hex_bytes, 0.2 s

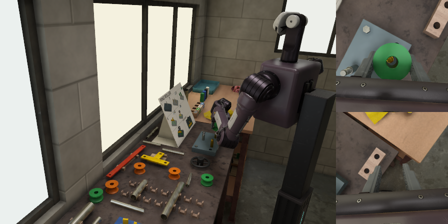R 570 639 1691, -16 88 44, 94 1 34, 39. L 353 713 1555, -2 90 43, 100 0 5, 59. Base. Camera 822, 2 37 93, 100 -4 0

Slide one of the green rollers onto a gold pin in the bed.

800800800800800800A497F07EC8298008008008DC800800800
